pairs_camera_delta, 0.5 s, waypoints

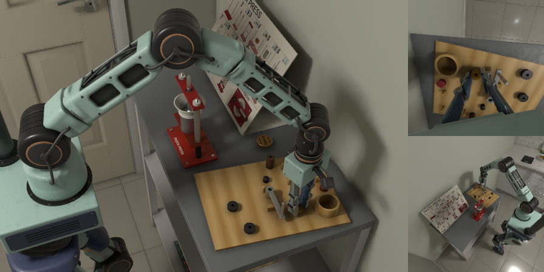R 240 170 1307, 1 70 71, -76 47 -45, 26. Base. Camera 1089, -1 -71 -71

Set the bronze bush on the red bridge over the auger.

position x=-22 y=-67 z=-41 grip=-11 | base forward=+0 left=+0 turn_left=+0.0
